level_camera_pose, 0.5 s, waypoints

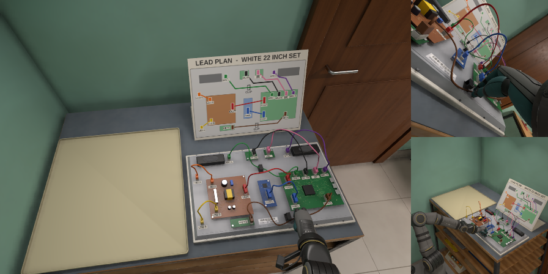R 268 718 224, 16 92 36, 6 -37 93, 0, tips 13 36 106, 13 47 106, 5 38 53. Base. Camera 1601, 0 81 59, 100 0 0
R567679306516592536506463593000t500500500i500500500m500500500 B500500500

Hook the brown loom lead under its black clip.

R567680308516592536506463593000t501510496i502487496m500499502
